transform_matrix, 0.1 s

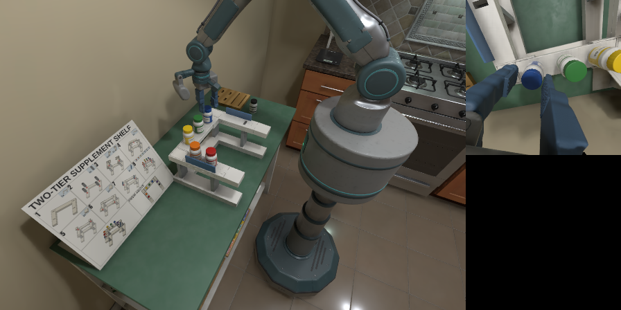R 594 108 236, 0 0 -100, 47 88 0, 45. Base. Camera 124 814 844, 29 -63 -72, -89 -45 4
matrix: -0.885 0.466 0.002 0.594 0.466 0.885 0.000 0.108 -0.002 0.001 -1.000 0.236; gripper: 0.045
base: 0.000 0.000 0.000

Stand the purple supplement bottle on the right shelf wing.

matrix: -0.856 0.516 0.001 0.598 0.516 0.856 -0.002 0.103 -0.002 -0.001 -1.000 0.263
